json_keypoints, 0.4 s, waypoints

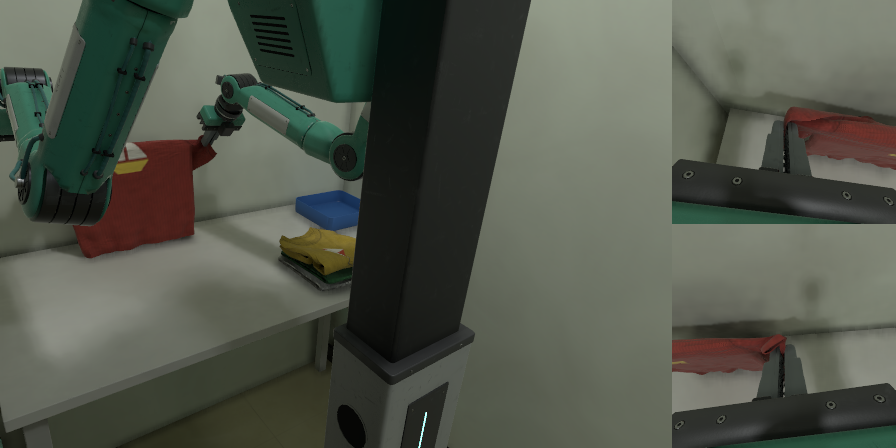R 716 -68 285, 63 14 -76, 12 -99 -8, 3. L 719 349 291, 65 -1 -76, 0 -100 0, 3. Base. Camera -491 470 603, 70 -60 -38, -62 -78 9
{"right": {"points": [639.5, -84.1, 376.5, 714.2, -56.2, 286.1, 716.9, -79.1, 284.2]}, "left": {"points": [641.0, 350.0, 381.9, 719.4, 337.9, 291.2, 719.5, 360.8, 291.1]}, "base": [0.0, 0.0, 0.000]}

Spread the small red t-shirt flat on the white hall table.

{"right": {"points": [603.2, -88.8, 341.1, 672.2, -62.7, 246.0, 674.5, -82.5, 244.3]}, "left": {"points": [597.5, 344.6, 340.7, 677.3, 334.5, 251.1, 677.4, 354.5, 251.2]}, "base": [0.0, 0.5, 0.000]}
